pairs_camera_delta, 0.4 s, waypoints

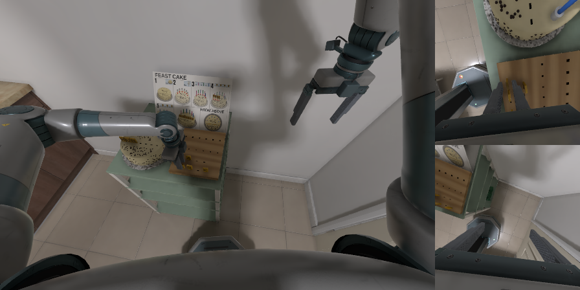R 322 -84 532, 0 59 81, 100 -4 3, 128. L -168 86 733, 0 59 81, 16 -80 58, 26. Base. Camera 713, 0 -59 -81

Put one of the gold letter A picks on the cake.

R: position x=+0 y=+0 z=+0 rotation rx=+0.0 ry=-0.1 rz=+0.0 | L: position x=+1 y=+7 z=+10 rotation rx=+0.1 ry=-0.1 rz=+0.0 | base forward=+0 left=+0 turn_left=+0.0
